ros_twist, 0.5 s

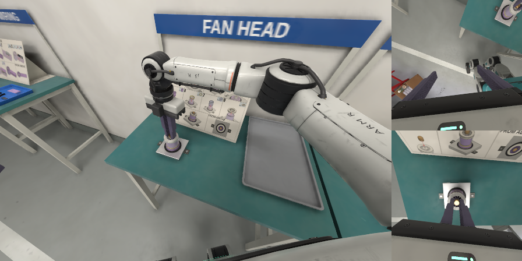R 524 23 890, 0 0 -100, -64 -77 0, 16. L 304 356 1085, 0 0 -100, 0 -100 0, 128. Base. Head -10 45. Camera 150 -14 1272, 70 -12 -71, -17 -99 0

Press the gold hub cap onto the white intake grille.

right_twist: {linear: {x: 0.000, y: 0.000, z: -0.004}, angular: {x: 0.00, y: 0.00, z: 0.00}}
right_gripper: {position: 0.030}
left_twist: {linear: {x: 0.000, y: 0.000, z: 0.000}, angular: {x: 0.00, y: 0.00, z: 0.00}}
left_gripper: {position: 0.128}
cmd_vel: {linear: {x: 0.000, y: 0.000}, angular: {z: 0.000}}
head: {pan: 0.00, tilt: 0.00}
